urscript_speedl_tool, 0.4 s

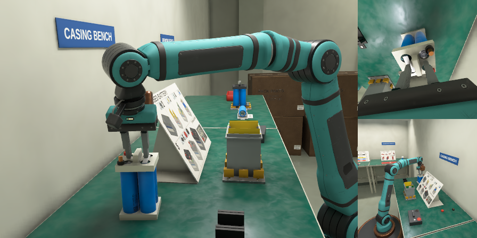R -112 245 732, 2 97 26, -100 0 6, 32. Camera 403, -1 22 98, 100 4 0

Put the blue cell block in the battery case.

speedl(in_tool([-0.008, 0.000, -0.028, 0.00, 0.00, 0.00]), a=5)
rq_move(254)
